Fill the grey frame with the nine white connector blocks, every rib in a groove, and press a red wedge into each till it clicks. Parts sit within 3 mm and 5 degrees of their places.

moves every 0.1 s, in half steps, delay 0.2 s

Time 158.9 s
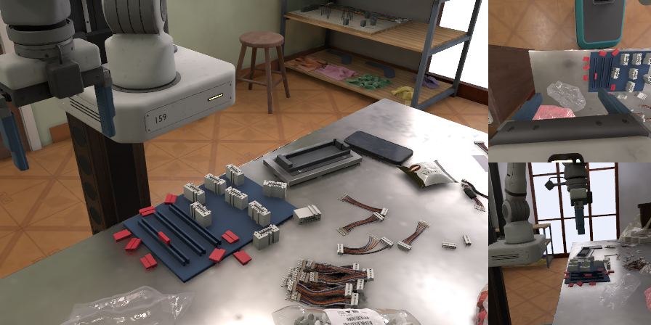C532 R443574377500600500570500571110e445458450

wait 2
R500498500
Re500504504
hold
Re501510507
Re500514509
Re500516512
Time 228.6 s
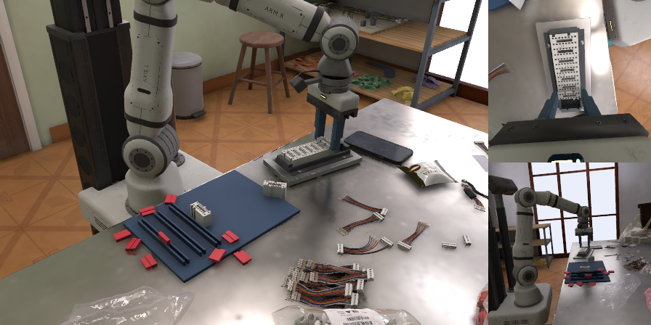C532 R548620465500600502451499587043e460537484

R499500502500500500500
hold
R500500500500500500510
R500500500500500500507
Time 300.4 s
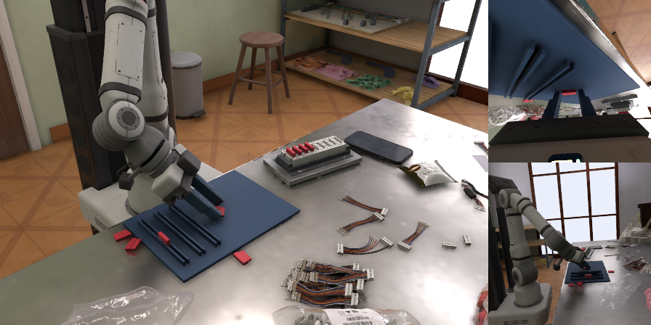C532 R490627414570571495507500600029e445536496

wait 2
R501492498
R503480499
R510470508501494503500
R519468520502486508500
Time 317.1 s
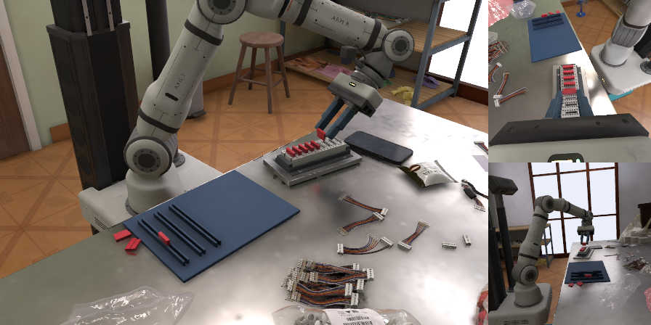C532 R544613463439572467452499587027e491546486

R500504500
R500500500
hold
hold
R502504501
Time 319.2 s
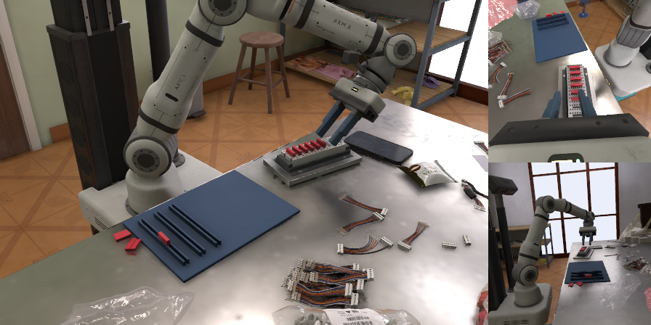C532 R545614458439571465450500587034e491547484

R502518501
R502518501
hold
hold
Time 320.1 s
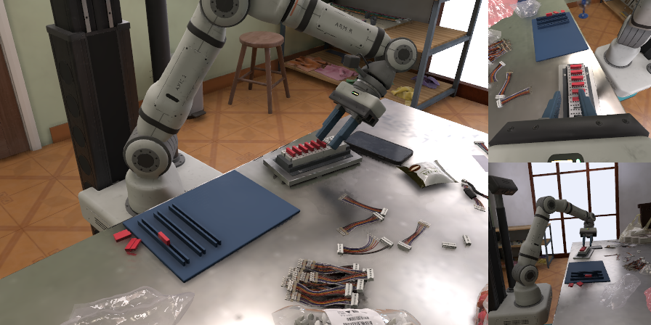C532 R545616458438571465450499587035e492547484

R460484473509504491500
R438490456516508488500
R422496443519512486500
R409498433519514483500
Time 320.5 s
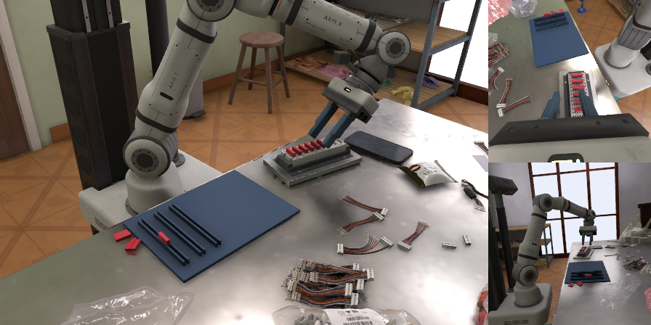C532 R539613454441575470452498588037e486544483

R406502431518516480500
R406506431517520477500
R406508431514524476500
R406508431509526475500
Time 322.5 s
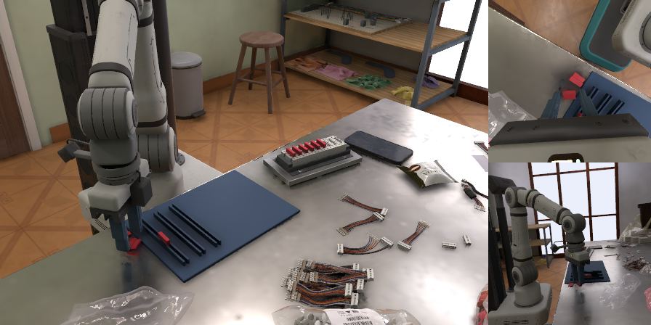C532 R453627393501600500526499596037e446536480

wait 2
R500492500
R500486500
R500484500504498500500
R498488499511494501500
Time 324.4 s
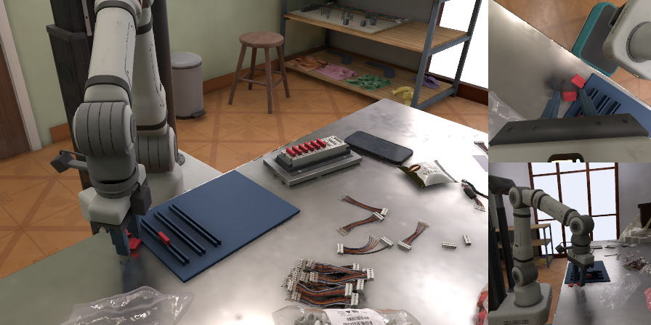C532 R453628393498599513520487597037e447537471

R503506499
hold
hold
R500498500
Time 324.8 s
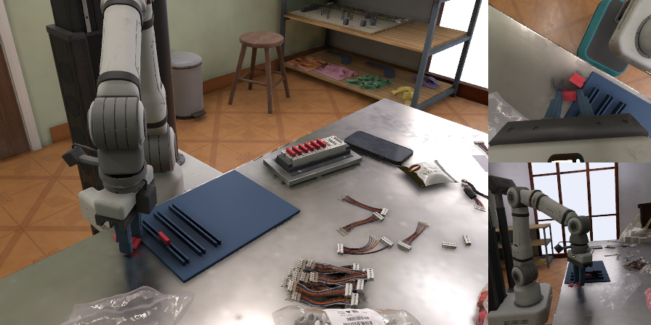C532 R453629393495600506525496597027e447536476

R500490500
R502480501
R510468508495496502500
R523462515491492504500
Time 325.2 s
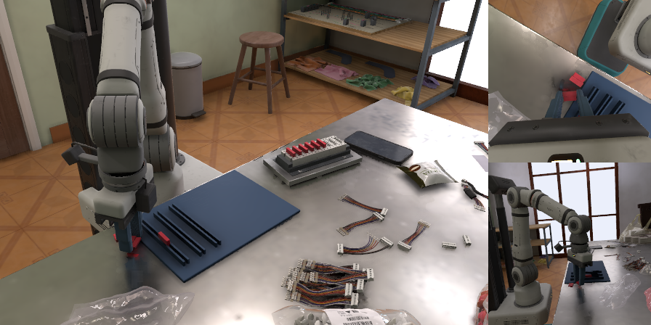C532 R453627393495600506525495597027e447536476

R549464532491484509500
R574474544492476514500
R592484556495470518500
R599496560498466520500
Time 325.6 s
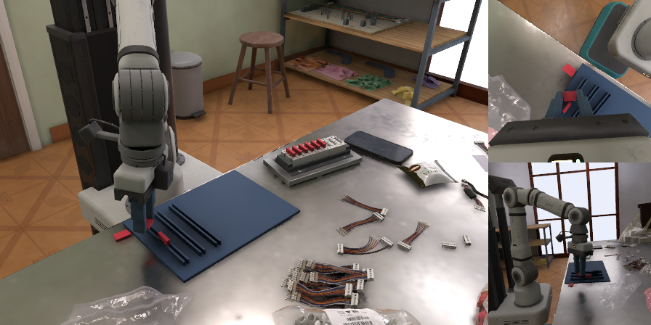C532 R461620398490599500516502599027e446536483

R596512558500464521500
R585524552502468522500
R564532541504476518500
R541536525506484515500
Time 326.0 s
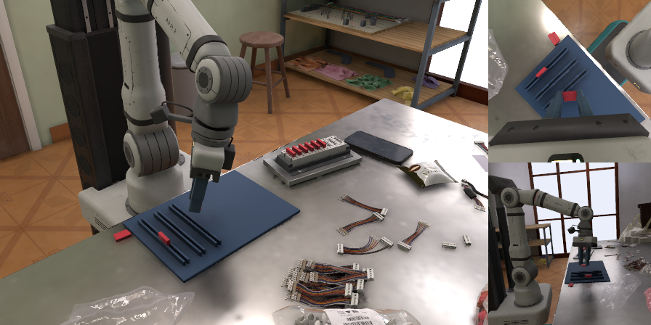C532 R481620410475597493491505599027e445536487

R519530511507492508500
R507520504
R502510501
R500504500500500500500
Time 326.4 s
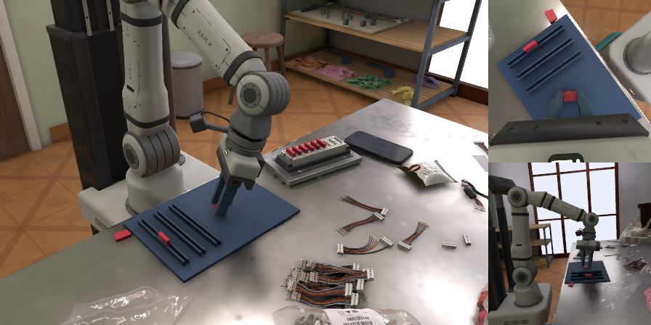C532 R489627414467594493481500598027e450536482

hold
hold
R500500500500500500510
hold
hold
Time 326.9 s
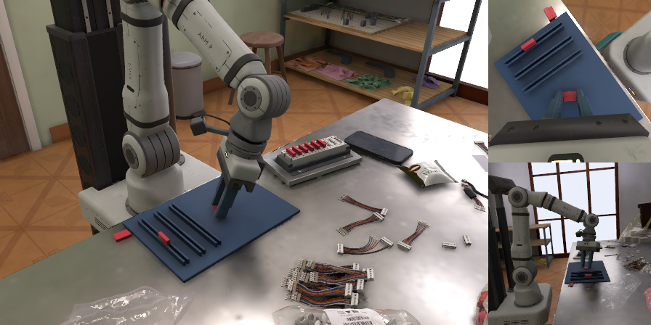C532 R489628414467594494481500598027e451536481

hold
R500494500501500498500
R500486500501500494500
R500480500508500482500
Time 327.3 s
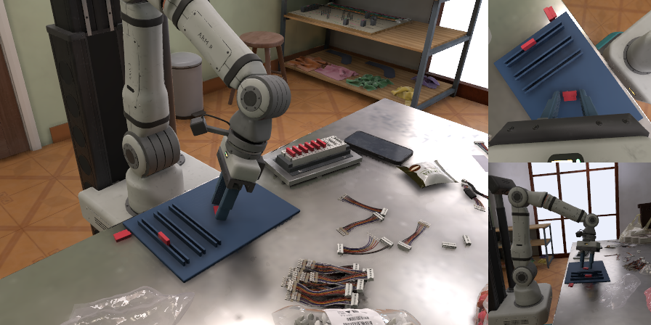C532 R489628414467594494481500598037e451536481

R500476500523502463500
R500478500532502442500
R502484501534500427500
R502488501525500418500
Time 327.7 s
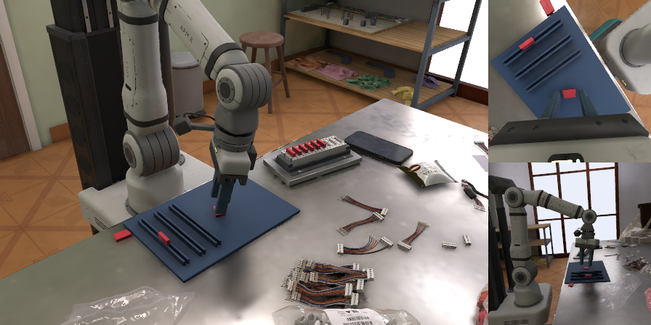C532 R489623414486599505481493598037e448536484

R502496501515502412500
R503500502505506418500
R504508500499510433500
R503514499496510454500
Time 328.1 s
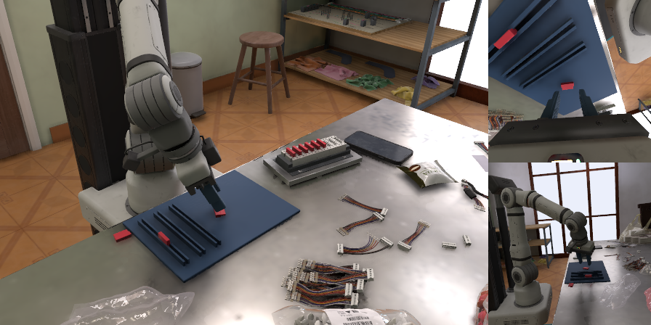C532 R489621415538590519476490596037e445536488

R501518498499508477500
R500514500
R500508500
hold
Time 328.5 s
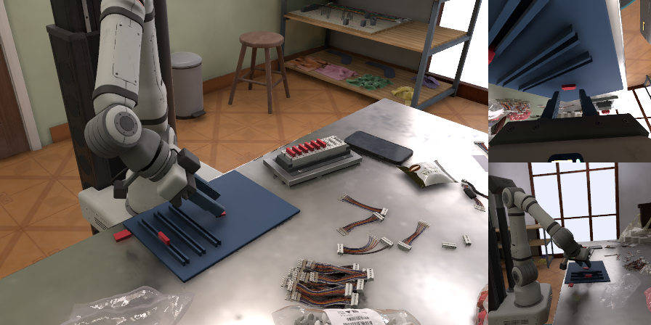C532 R490624414569571514481500598037e446536486

hold
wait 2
R500506500497500501500
R500512500496500503463
R500510500
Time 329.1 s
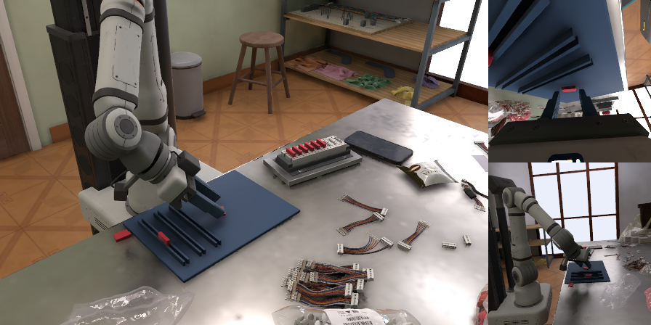C532 R490625414569571514481500598037e446536486

hold
hold
hold
hold
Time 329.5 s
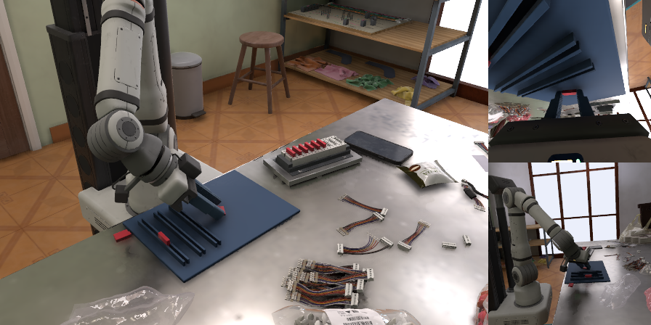C532 R490627414568572513481501598028e446536486

R500498500
R500490500
R502480501
R508472507501496503500
R516470516502488508500
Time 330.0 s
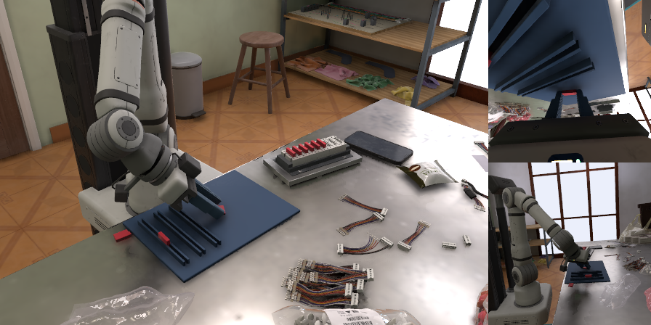C532 R490626414568572513481501598027e446536486

R534470530506478517500
R551470544512470527500
R568472559516462541500
R575474567516458553500
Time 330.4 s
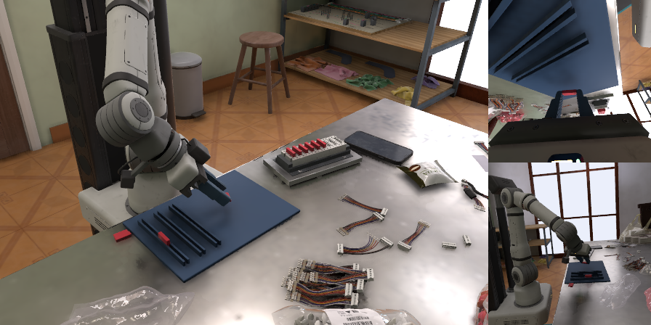C532 R494620418562576520473497596027e445536489

R579476572507458561500
R579480572499462564500
R579482572486468563500
R580486570475472562500
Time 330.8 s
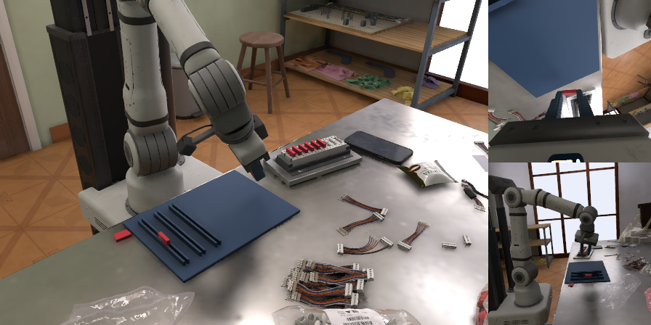C532 R509614431521589540452474584027e448536483

R579488572463476557500
R579492572454482554500
R576494572444488547500
R574498569437492538500
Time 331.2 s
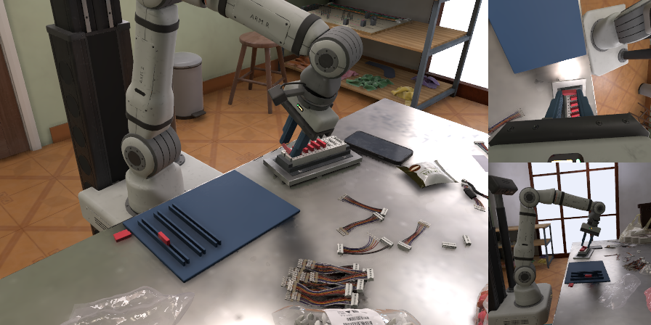C532 R526611446471593523450464579027e464538477

R565502559441494527500
R555506549448496519500
R536512534463498514500
R522518522475500509500
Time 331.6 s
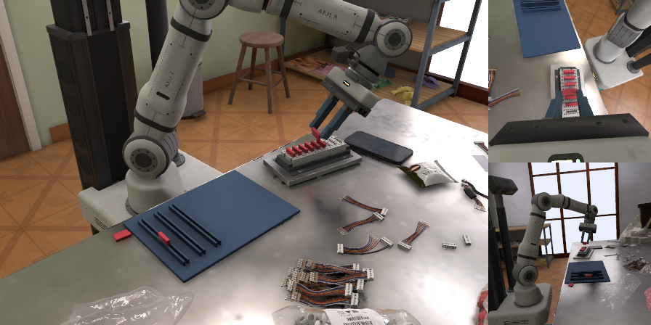C532 R542610460444581482452486586027e485544482

R510520508488500505500
R503520502
R500512500
hold
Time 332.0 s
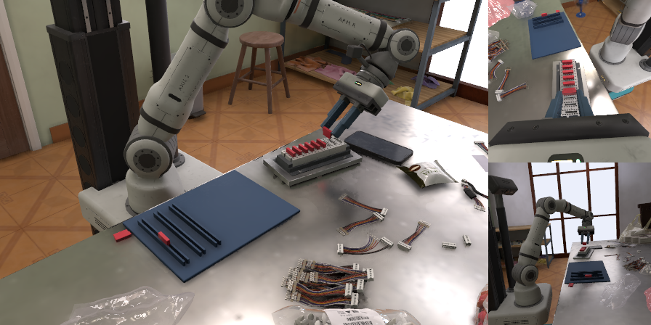C532 R548614465438570466452500588027e495548487

hold
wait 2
R500506500
R503510499500498500500
R503512499
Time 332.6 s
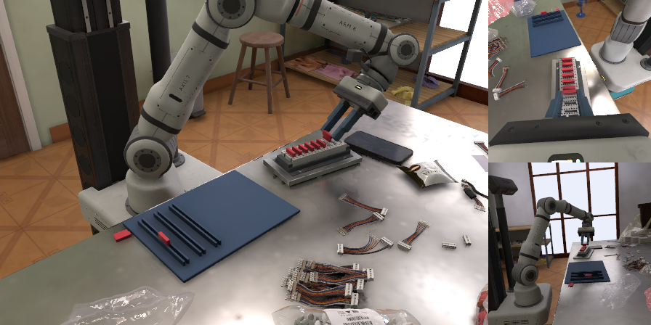C532 R548615465438571466452500588027e495549487

R500512500500500500510
R500508500500500500507
hold
R500500500
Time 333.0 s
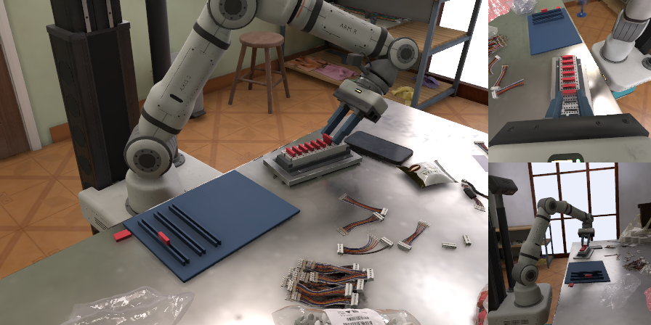C532 R548618465438570465451500587027e496549487

hold
R500490500
R498480499
R498478495
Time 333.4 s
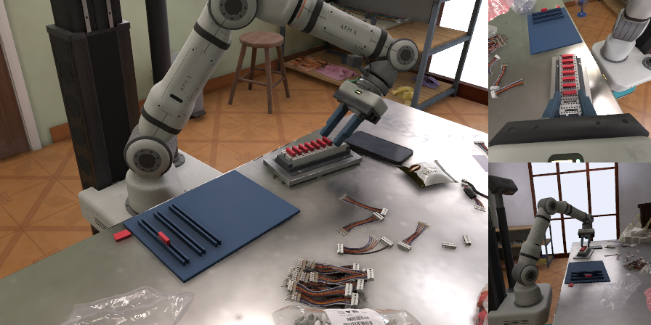C532 R549618465438570465451500587034e496549487

R501482487
R500492475
R499502469
R500512479
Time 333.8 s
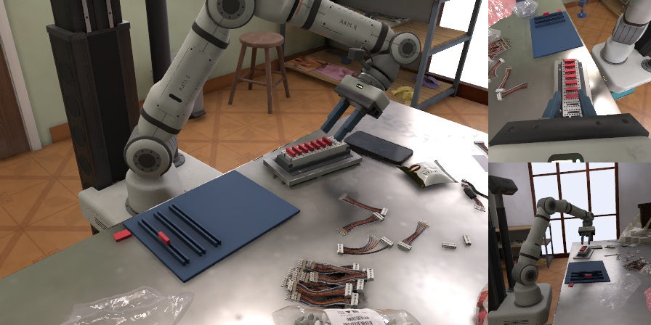C532 R548614463438571465451500587034e495549486

R499516493
R500518500
R500520500
R502520501
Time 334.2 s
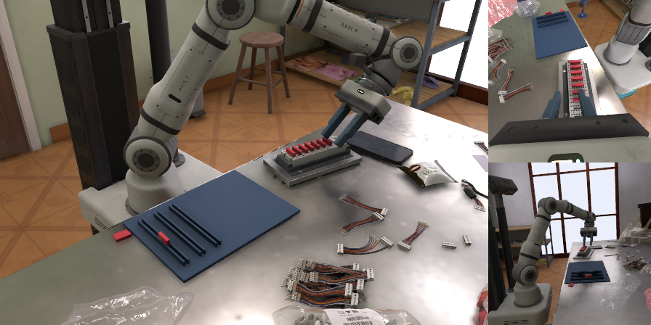C532 R548615460438570465451500587034e495549485

hold
hold
hold
R501510498
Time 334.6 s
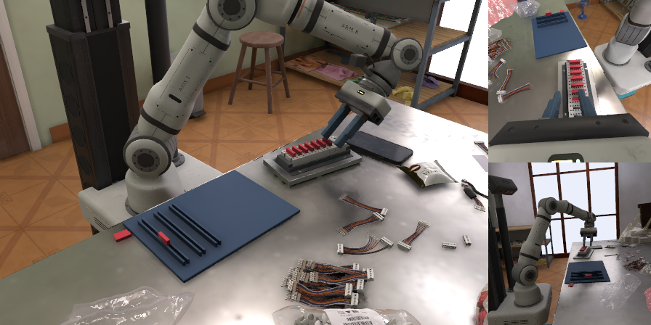C532 R548616460437570466451499587034e496549485

R501504498
R497494496
R493488496502500497500
R477482487509498496500
